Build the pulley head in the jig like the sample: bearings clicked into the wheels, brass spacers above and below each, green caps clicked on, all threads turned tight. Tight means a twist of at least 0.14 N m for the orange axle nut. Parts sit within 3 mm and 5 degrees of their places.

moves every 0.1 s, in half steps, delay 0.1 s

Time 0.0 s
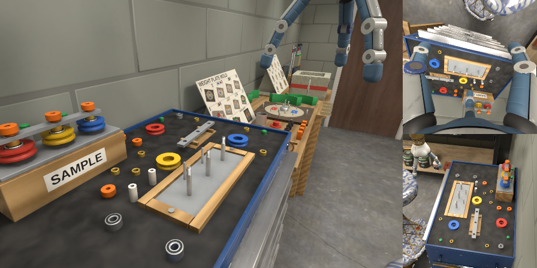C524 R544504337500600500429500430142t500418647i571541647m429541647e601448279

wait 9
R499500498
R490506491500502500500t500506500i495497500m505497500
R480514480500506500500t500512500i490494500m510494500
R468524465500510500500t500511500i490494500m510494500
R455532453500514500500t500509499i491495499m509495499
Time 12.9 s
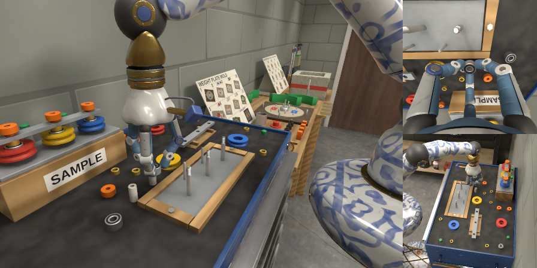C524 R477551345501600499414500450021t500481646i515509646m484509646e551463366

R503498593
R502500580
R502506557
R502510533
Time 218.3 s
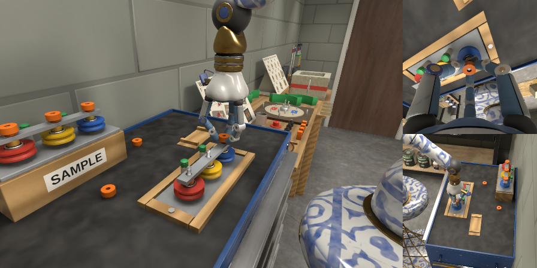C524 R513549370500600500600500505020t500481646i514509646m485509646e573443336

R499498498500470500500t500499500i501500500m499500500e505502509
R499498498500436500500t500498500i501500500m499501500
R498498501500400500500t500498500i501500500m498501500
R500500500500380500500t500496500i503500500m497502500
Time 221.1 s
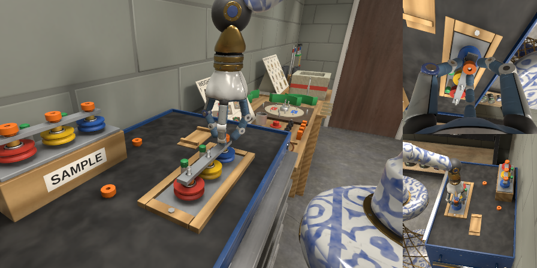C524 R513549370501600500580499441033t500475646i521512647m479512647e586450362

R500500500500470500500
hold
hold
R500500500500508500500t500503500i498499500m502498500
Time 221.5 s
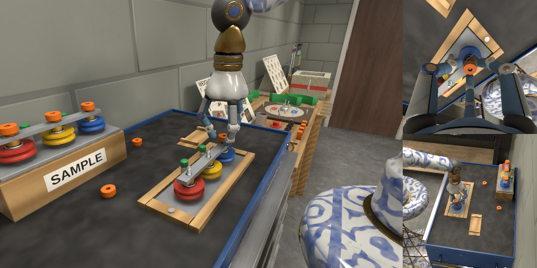C524 R513549370501600500596499471033t500475646i521512647m479512647e587453367

R500500500500514500500t500505500i496497500m504497500
R500500500500518500500m504497500
R502500499500528500500t500505500i496497500m505498500
R500500500500564500500t500505500i496498500m505498500
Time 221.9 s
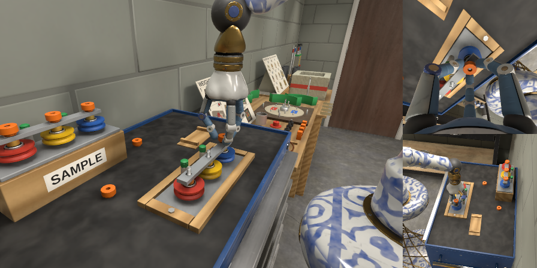C524 R513549370501600500593499463025t500479647i518510647m482510647e587452366

R500500500500602500500t500501500i499500500m501499500
R500500500500620500500t500506497i491496496m508494496
R500500500500622500500t500512493i483492490m515489490
R500498500500622500500t500516492i479489488m519486487
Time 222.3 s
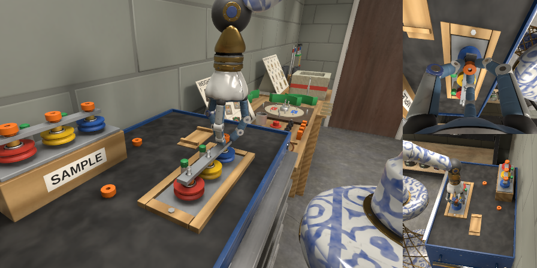C524 R513549370500600500553500415022t500481647i517509647m484510647e584448357

R500498500500624500500
R500498500500624500500
R500498500499622498500i482490489
R501498502499624498500
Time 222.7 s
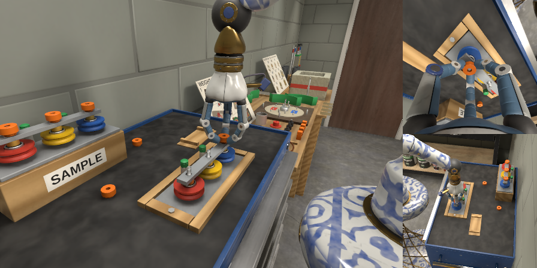C524 R513549370500600500469500405020t500482646i515509646m485510646e580445348

R501498502500624500500e494496483
R503498501500622500500
R503498501500626500500m517486488
R500498500500624500500
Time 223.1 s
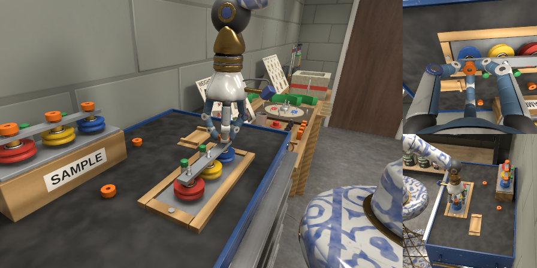C524 R513549370500600500406500465020t500482646i515509646m486510646e577444345

R502498499500624500500
R502498499500624500500
R502498499499624498500m517485489
R502498499500624500500
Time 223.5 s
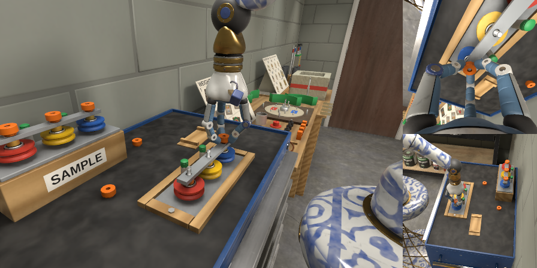C524 R513549370500600500414500551020t500482646i515509646m485510646e576443341

R502498499500624500500
R502498499500624500500m516484488
R502498499500622500500
R502498499500624500500e501500497
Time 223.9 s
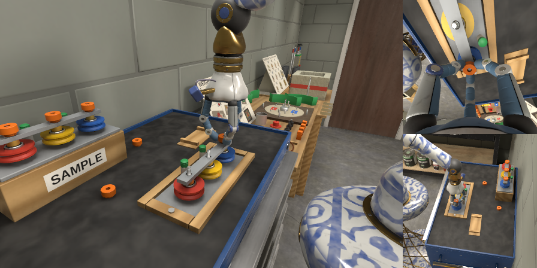C524 R513549370500600500486500599020t500482646i515509646m485510646e574443339

R502498499500622500500
R502498499500624500500
R499498498500624500500
R499498498500624500500
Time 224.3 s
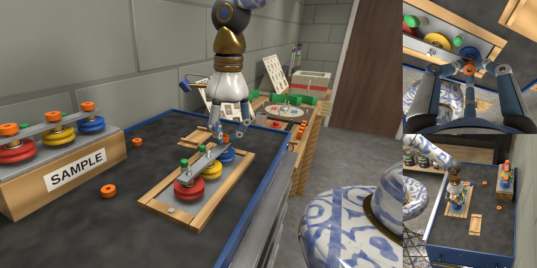C524 R513549370500600500568500574020t500482646i515509646m485509646e574443338

R499498498500614500500
R499498498500574500500
R499498498500530500500
hold
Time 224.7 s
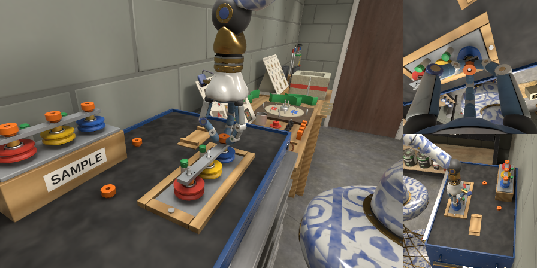C524 R513549370500600500600500507020t500482646i515509646m485509646e573443337

hold
R499498498500492500500t500512495i486492493m513489492
R499498498500486500500t500504498i495497498m504496498
R499498498500480500500t500499500i501500500m499500500
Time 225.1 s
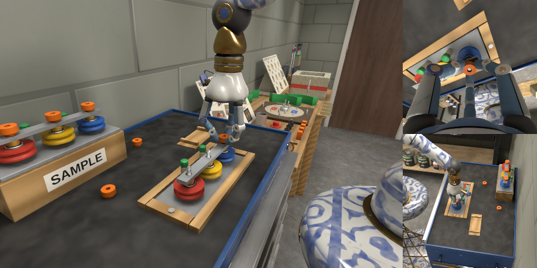C524 R513549370500600500600500506020t500482646i515509646m485509646e573443336

R500498500500472500500t500499500i501500500m499501500
R500498500500438500500t500498500i501500500m499501500
R500500500500404500500t500498499i501500499m498501499
R500500500500384500500t500497499i503501499m497502499
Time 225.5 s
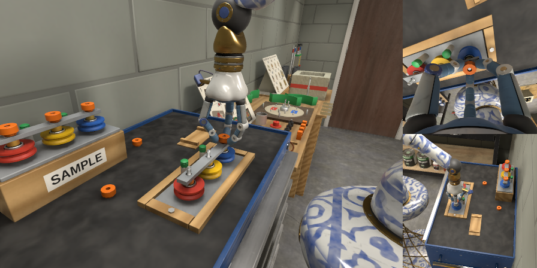C524 R513549370500600500595500530024t500479647i517511647m483510647e573443337

R500500500500382500500t500498500m498501500
R500500500500382500500i502501500m498501500
R500500500500384500500m498501501e507502512
R500498500500382500500t500499500i501501500
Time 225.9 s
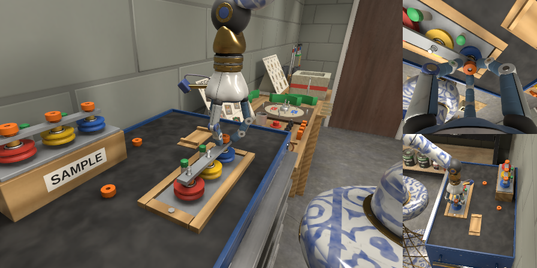C524 R513549370500600500542500591030t500477646i520511646m481511646e574443338

R500498500500384500500
R500500500500382500500i501501501
R500500500500384500500i501500501
R500500500500382500500
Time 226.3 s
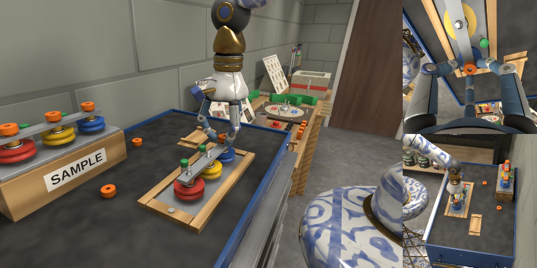C524 R513549370500600500460500592032t500476646i521512646m479512647e575443340

R500500500500382500500
R500500500500384500500e509502518
R500500500500384500500
R501500502500384500500
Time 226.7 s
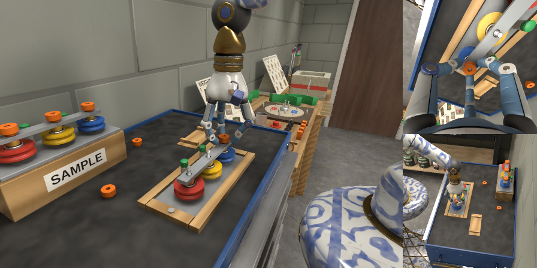C524 R513549370500600500405500531033t500476646i521512647m479512647e576443342

R500500500500382500500
R500500500500384500500
R500498500500382500500
R502498499500382500500
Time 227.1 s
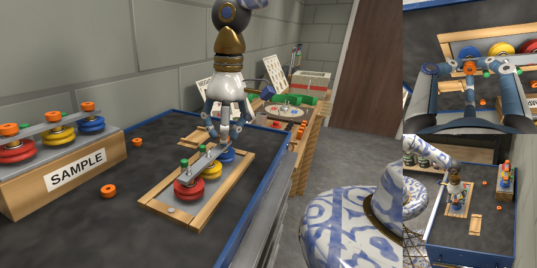C524 R513549370500600500414500450033t500476646i521512647m479512647e578444345

R500500500500382500500e512508527
R500500500500384500500
R501500502500384500500
R500500500500384500500
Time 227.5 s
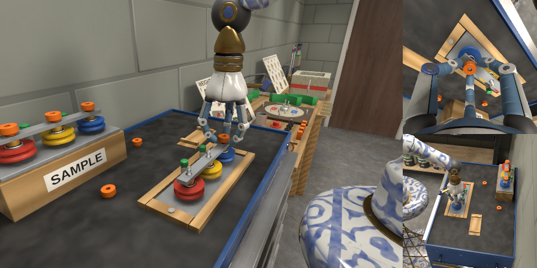C524 R513549370500600500480500402033t500476646i521512647m479512647e580445350

R500500500500390500500
R500500500500430500500
R500500500500472500500
hold
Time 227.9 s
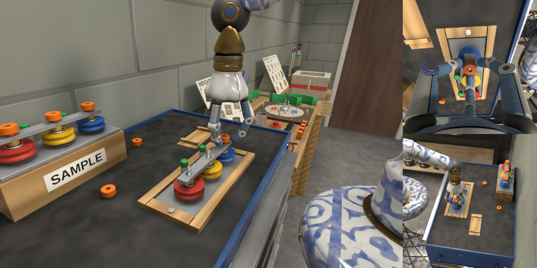C524 R513549370501600500549499413033t500476646i521512647m479512647e583448356

hold
R500500500500506500500t500502500i497499500m503498500
R502500499500512500500t500504500i495497500m504497500
R502498499500518500500m505497500
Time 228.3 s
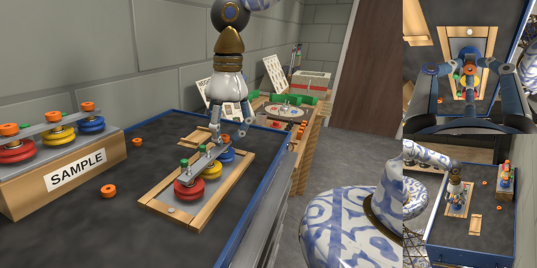C524 R513549370501600499550499413032t500476646i521512647m480512647e583448356

R500498500500530500500t500504501i495497500m505497500
R500500500500562500500t500502501i495497500m502499500
R500500500500594500500t500501500i498499499m502499499e488490473
R500500500500610500500t500506497i490496495m509494495
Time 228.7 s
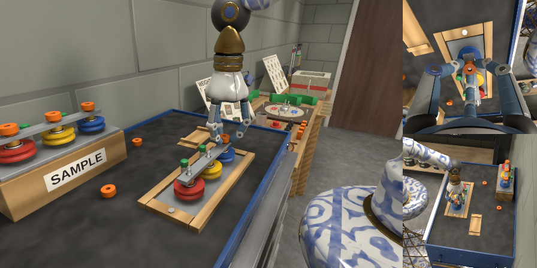C524 R513549370501600499526499404023t500480647i517509647m484510648e582446353

R498500501500614500500t500512493i483493490m517489490
R500500500500616500500t500516492i478491487m521486487
R500498500500616500500t500514493
R500498500500616500500
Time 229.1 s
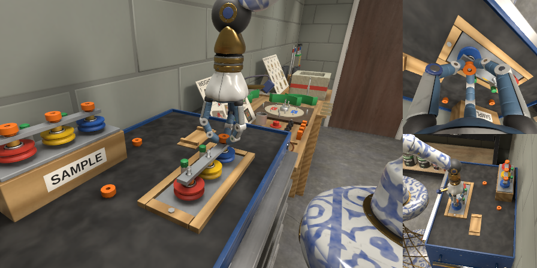C524 R513549370500600500449500414020t500482646i516507646m485510646e579444347

R501498502499614498500i479493488
R501498502499614498500m520486487
R501498502500616500500
R501498502500616500500
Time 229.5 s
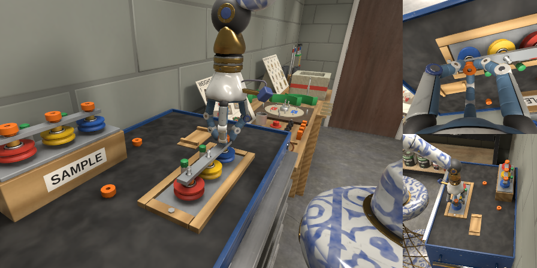C524 R513549370500600499402500480019t500482646i516507646m485510646e577444343

R501498502500614500500e498500494
R501498502500614500500i478494488m519485487
R503498501500614500500
R503498501499614498500
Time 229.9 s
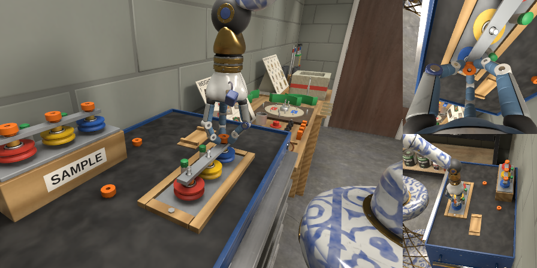C524 R513549370500600500419500559019t500482646i516507646m485510646e576443341

R503498501499612498500
R503498501500598500500
R502498499500582500500
R502498499500574500500i476497488
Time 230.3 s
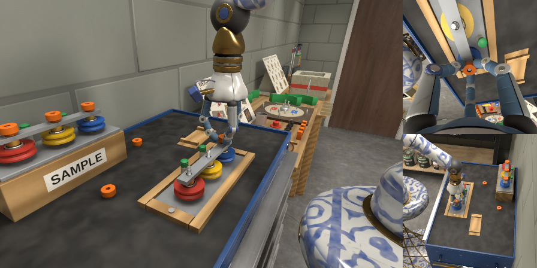C524 R513549370500600500483500599020t500482646i517506646m486511646e574443339

R502498499500568500500i475498488m516482488
R502498499500550500500i475499488m514480488
R500500500500500500500
Rm512478489
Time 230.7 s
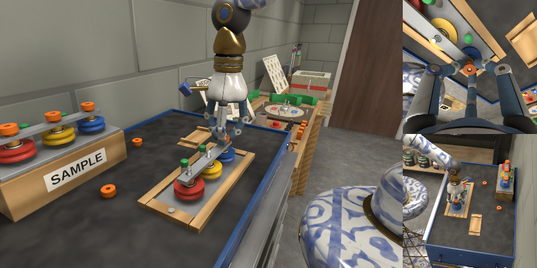C524 R513549370500600500529500596019t500482646i516508646m489513646e574443338

hold
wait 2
Ri481492489m514481488
R501498497500498500500t500507497i490497496m507492496
R501498497500496500500t500499500i500500501m500500501
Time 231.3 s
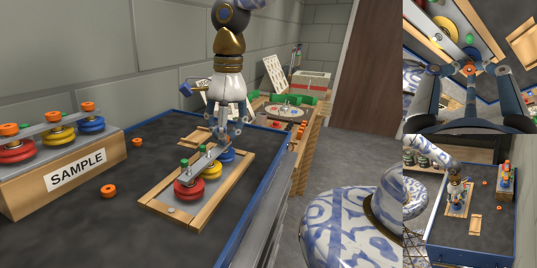C524 R513549370500600500521500598019t500481646i514510646m488512646e574443338

Ri501500500m499500500
R500500500t500498500i501501499m498500499
Rt500498500i501501499m498500499
R500498500t500497500i502501500m497500500
